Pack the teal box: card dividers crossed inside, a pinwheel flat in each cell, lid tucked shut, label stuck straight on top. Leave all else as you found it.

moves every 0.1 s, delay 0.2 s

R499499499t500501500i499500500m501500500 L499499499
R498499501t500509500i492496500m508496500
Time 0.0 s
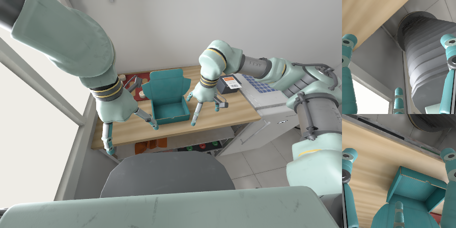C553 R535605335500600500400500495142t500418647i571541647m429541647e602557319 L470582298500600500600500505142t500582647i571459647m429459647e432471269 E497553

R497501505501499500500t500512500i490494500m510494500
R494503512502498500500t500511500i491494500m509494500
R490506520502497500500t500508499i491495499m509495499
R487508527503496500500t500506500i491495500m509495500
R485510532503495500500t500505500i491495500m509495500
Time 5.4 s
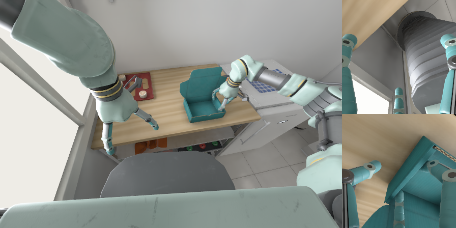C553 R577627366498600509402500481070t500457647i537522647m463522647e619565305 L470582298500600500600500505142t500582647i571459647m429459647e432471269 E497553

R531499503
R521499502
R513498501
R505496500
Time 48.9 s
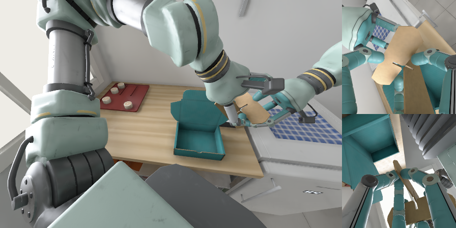C544 R559566312429570492446438443001t500494646i510506646m494504646e621558258 L551554310571570507474536411047t500530633i530483634m474485632e448501338 E536544

L495506498
L495506498
L495505498
L495505498
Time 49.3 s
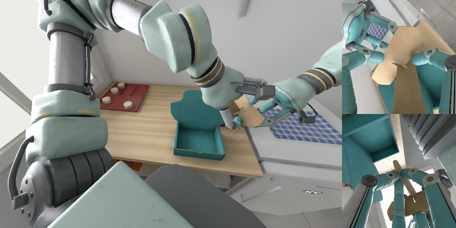C544 R559566312429570492446438443001t500494646i510506646m494504646e621558258 L549556310571570507474536411047t500530633i530483634m474485632e447502339 E536544

L494505498
L493505498
L493505498
L494505498
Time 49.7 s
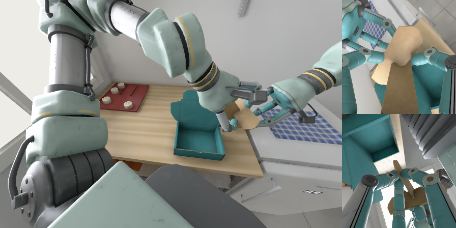C544 R559566312429570492446438443001t500494646i510506646m494504646e621558258 L547558310571570507474536411047t500530633i530483634m474485632e446504340 E536544

L495504498t500499499i494504497m502499500
L496503498t500499500i498501499m501500500
L497501499t500501501i501500501m499500500
L498501499t500502503i502499503m498499501
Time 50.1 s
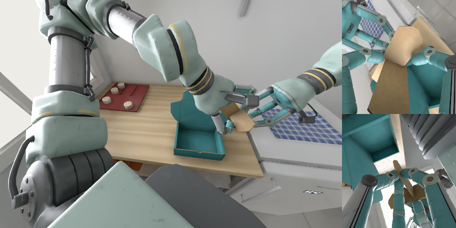C544 R559566312429570492446438443001t500494646i510506646m494504646e621558258 L545560310571570507474536411047t500530632i530483634m474485632e445505340 E536544

L498500499t500505506i504498505m496498503
L498501498i504497506m496497505
L498500499t500510511i505496510m490494513
L498499499i507495510
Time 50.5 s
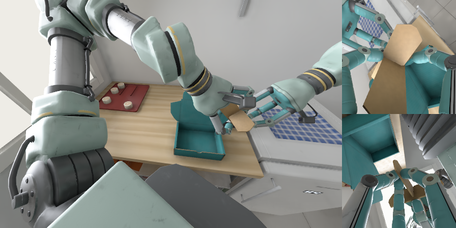C544 R559566312429570492446438443001t500493646i510505646m494503646e621558258 L545561310571570507474536411053t500534637i533482637m472484634e444505341 E536544

L496495499i503498506
L492490498t500502501m498499502
L487485497t500501500i498501500
L481480498
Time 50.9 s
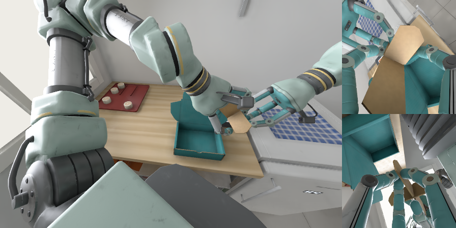C544 R559566312429570492446438443001t500493646i510505646m494504646e621558258 L544561310571570507474536411072t500543647i540477647m462479646e443506340 E536544

L477477500501501501500t500501500
L474478508501501503500
L474481517501501505500
L474487526501501507500
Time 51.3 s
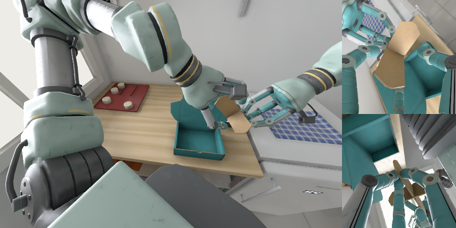C544 R559566312429570492446438443001t500493646i510505646m494504646e621558258 L538554310571570507473537411071t500544647i539478647m462479646e435505338 E536544

L474491531501502508500
L473495533501502508500
L472498533501503508500
L470500532501503508500
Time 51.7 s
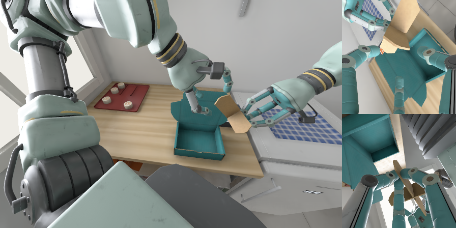C544 R559566312429570492446438443001t500493646i510505646m494504646e622558258 L529550319566575507469535412072t500544647i539478647m462479646e425510336 E536544

L470502531501503508500
R498502499500500497500 L469504530502502509500
R496506501500501494500 L469507529502502509500
R492514504499502488500 L468509528502502509500
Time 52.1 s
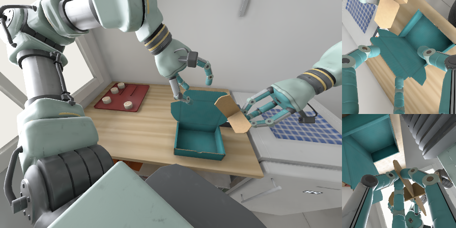C544 R559566312429570492446438443001t500493646i510505646m494504646e622558258 L519551330559580505463533413072t500544647i539478647m462479646e417517336 E536544

R489520506499504482500 L467510526501503508500
R485525508499505478500e485489518 L467512525501503508500
R484527509499505475500 L467513524501503508500e486516497
R483529509499506475500 L467514524501503508500e487514496
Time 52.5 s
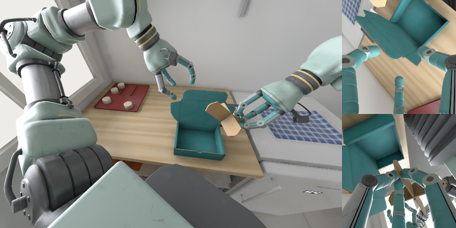C544 R557572314440579492436446446001t500493646i510505646m494504646e620556260 L508554340551586505457531415072t500544647i539478647m462479646e411524336 E536544

R484528509500506474500 L467515522501503508500
R484529509500506474500 L467516522501503508500
R484529509501506474500 L467517521501503508500
R484529509501506475500 L467518521501503508500
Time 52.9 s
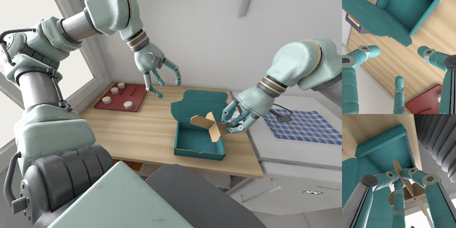C544 R552582317465593495419467451001t500493646i510505646m494504646e614551267 L496560348544590504452527417072t500544647i539478647m462479646e406529334 E536544

R485527509502506477500 L467519520501503508500
R488521507502505481500 L467519519501504508500
R492515505502504487500 L467519519501504508500
R496508502501502493500 L467519519501504508500
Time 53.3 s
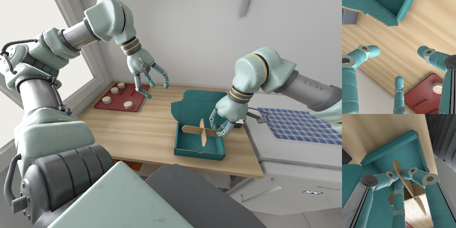C544 R548592321492600497410492457001t500493646i510505646m494504646e605546275 L485567355536593503446523419072t500544647i539478647m462479646e402536333 E536544

R499503500500501497500 L467519519501503508500
L467519519501503508500
L467520519501504508500
L467520519501504507500
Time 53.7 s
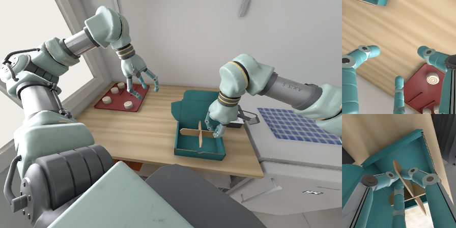C544 R546595322501600498409500459001t500493646i510505646m494504646e600545278 L474574362528596502441519422072t500544647i539478647m462479646e399541331 E536544

L467520519501504507500
L467519520500504507500
L467519520500504508500
L467518521500504508500
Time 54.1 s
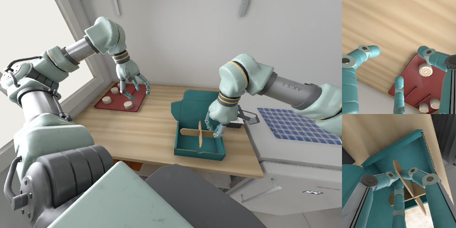C544 R546595322501600498409500459001t500493646i510505646m494504646e599545278 L462581369520598502436515425072t500544647i539478647m462479646e397546330 E536544

L467518521500504508500
L467517522500505508500
L468517522500505507500
L468516523500505507500
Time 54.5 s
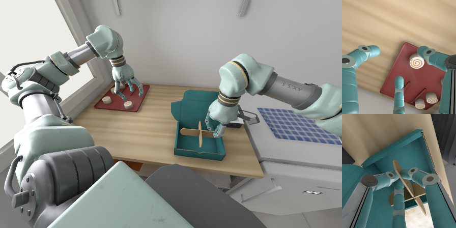C544 R546595322501600498409500459001t500493646i510505646m494504646e599545278 L451588377511599501431508428072t500544647i539478647m462479646e396549329 E536544

L470514522501504507500
L475510518501504506500
L482507513501503505500
L490503507
